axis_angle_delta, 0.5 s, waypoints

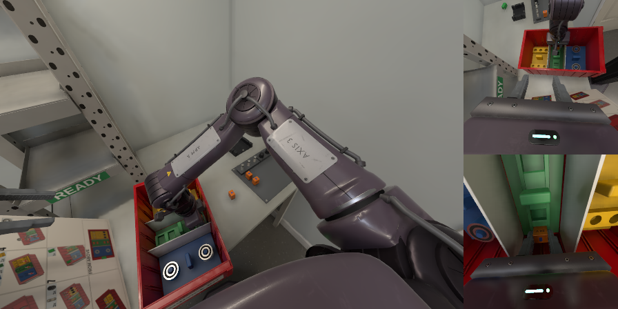R 406 -23 37, 0 -21 -98, 100 3 0, 27. L 423 259 336, 22 -60 -77, -97 -7 -23, 50. Base. Head -24 45. Camera 129 -31 644, 64 -29 -71, -41 -91 0

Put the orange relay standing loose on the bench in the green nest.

right position: 0.0 0.0 0.4; gripper: 3.8
left position: 0.0 0.0 0.0; rotation: 0.99 0.12 -0.03 0.1
base: 0.0 0.0 0.0
head: 0.1 0.0
